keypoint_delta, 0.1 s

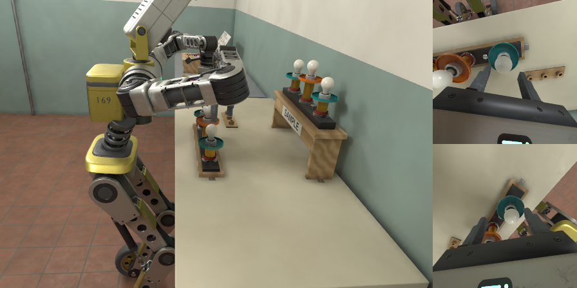R 48 406 1088, 0 100 0, -62 0 -78, 80. L -16 420 1399, 0 100 0, 28 0 96, 59. Base. Camera 618, 3 43 90, 100 -7 0

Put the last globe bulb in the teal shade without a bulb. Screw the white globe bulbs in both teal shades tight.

R552525485503501503497500495 L516480517482501507519500492 B500500500
